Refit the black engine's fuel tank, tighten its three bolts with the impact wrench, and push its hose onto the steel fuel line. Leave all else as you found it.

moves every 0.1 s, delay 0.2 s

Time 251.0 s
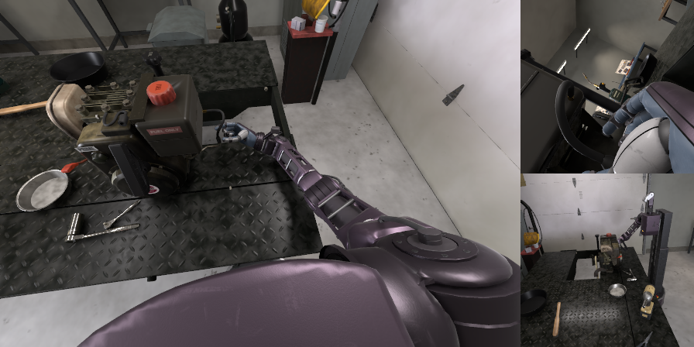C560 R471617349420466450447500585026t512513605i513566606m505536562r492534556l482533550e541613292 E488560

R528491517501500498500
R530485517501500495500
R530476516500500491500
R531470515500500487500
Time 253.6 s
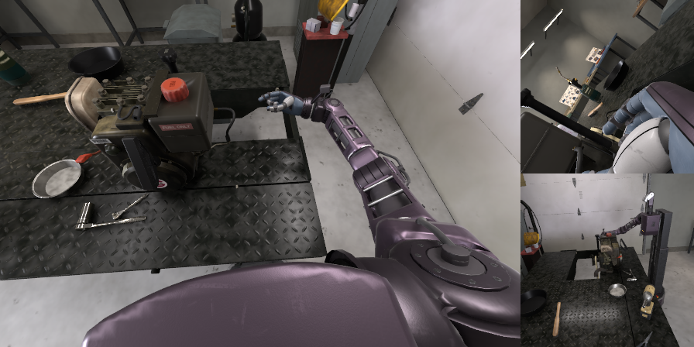C560 R516600362408487463462512592025t512513605i513566606m505536562r492534556l482533550e573599290 E497560

E621500
E595500
E559500
hold
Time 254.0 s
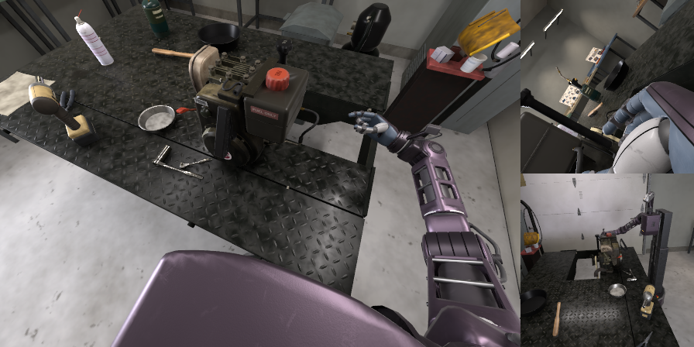C560 R574600340401487509507512599025t512513605i513566606m505536562r492534556l482533550e592599251 E524560

hold
hold
hold
hold
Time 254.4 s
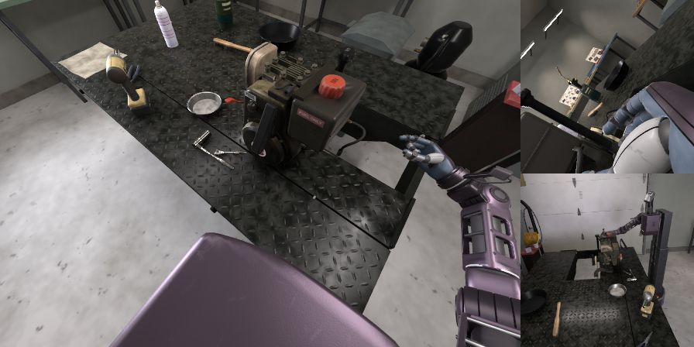C560 R595600323405487529527512595025t512513605i513566606m505536562r492534556l482533550e594599232 E535560

hold
hold
hold
hold
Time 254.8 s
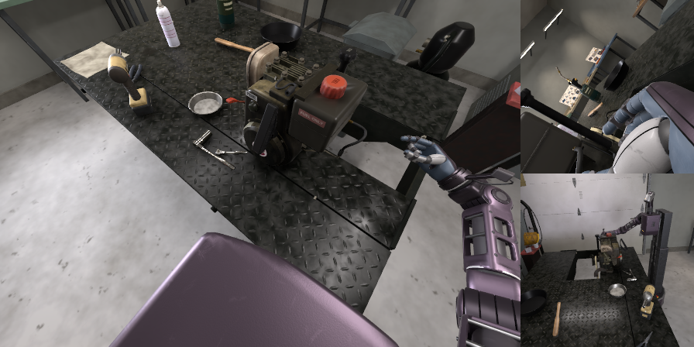C560 R595600323405487529528512595025t512513605i513566606m505536562r492534556l482533550e594599231 E536560

hold
hold
hold
hold
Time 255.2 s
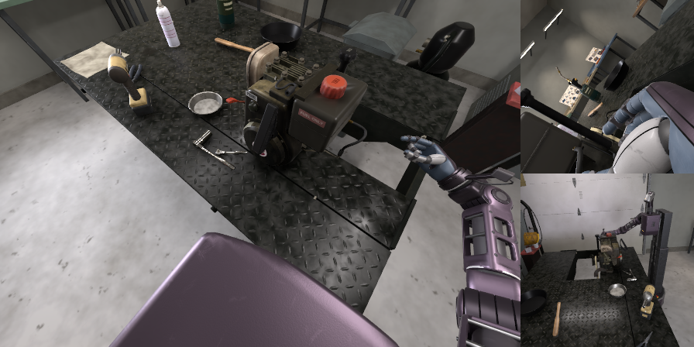C560 R595600323405487529528512595025t512513605i513566606m505536562r492534556l482533550e594599231 E536560

done
